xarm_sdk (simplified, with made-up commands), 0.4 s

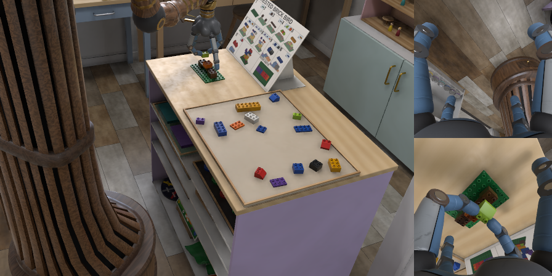R 729 -156 855, -1 0 -100, 80 -59 -1, 26, tips 0 -22 162, 116 0 177, 1 23 161, -117 0 177. L 429 493 640, 0 0 -100, 85 -53 0, 195, tips 0 110 179, 110 0 179, 0 -110 179, -110 0 179. Base. Camera -848 -930 1787, 71 33 -62, 46 -89 5
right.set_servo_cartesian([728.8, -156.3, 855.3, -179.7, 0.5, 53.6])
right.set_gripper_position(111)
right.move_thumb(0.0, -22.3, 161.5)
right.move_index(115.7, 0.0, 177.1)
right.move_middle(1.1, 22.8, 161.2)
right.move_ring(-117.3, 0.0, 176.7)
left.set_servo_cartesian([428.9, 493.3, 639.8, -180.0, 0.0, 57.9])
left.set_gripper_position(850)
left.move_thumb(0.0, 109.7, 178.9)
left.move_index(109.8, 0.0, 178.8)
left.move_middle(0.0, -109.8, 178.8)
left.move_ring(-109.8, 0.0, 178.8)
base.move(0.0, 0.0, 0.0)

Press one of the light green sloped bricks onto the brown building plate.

right.set_servo_cartesian([729.2, -156.0, 851.3, -179.7, -0.1, 53.5])
right.set_gripper_position(48)
right.move_thumb(1.0, -7.4, 150.5)
right.move_index(115.3, 0.0, 177.2)
right.move_middle(-2.9, 1.8, 146.2)
right.move_ring(-115.4, 0.0, 176.7)
left.set_servo_cartesian([428.9, 493.3, 639.8, -179.9, 0.0, 57.9])
base.move(0.0, 0.1, 0.0)
